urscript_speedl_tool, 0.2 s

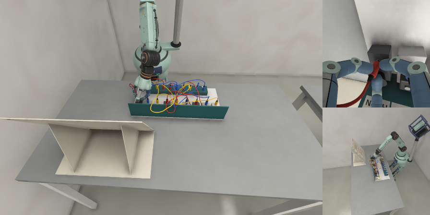R -144 625 628, -33 92 -20, 74 12 -66, 14, tips 0 -15 132, 14 7 140, -12 8 132. Base. Camera 688, -2 74 67, 100 2 0

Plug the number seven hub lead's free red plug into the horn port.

speedl(in_tool([0.008, 0.006, -0.005, -0.19, 0.38, 0.03]), a=5)
rq_move(255)
set_thumb([0.000, 0.000, 0.000])
set_index([0.000, 0.000, 0.000])
set_middle([0.000, 0.000, 0.000])
set_base([0.000, 0.000, 0.00])
